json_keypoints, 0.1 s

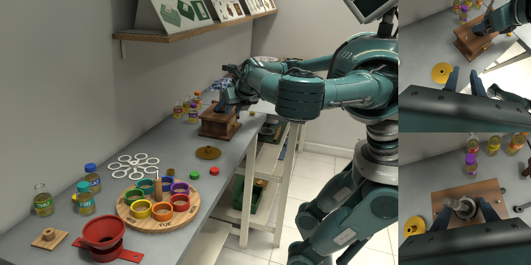R 559 -59 115, 58 1 -81, 1 -100 -1, 63. L 449 131 172, 42 -50 -75, -77 -64 0, 27. Base. Camera 167 1106 547, 35 -84 -42, -92 -39 1
{"right": {"points": [488.6, -60.5, 212.5, 558.2, -17.4, 115.4, 559.1, -100.3, 114.6]}, "left": {"points": [397.8, 191.3, 262.5, 430.7, 115.7, 172.1, 466.7, 146.0, 172.2]}, "base": [0.0, 0.0, 0.000]}

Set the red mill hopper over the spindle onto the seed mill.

{"right": {"points": [486.1, -60.6, 216.5, 555.7, -17.5, 119.5, 556.5, -100.5, 118.7]}, "left": {"points": [399.0, 196.6, 262.5, 433.2, 121.6, 172.2, 468.7, 152.5, 172.2]}, "base": [0.1, 0.1, 0.000]}
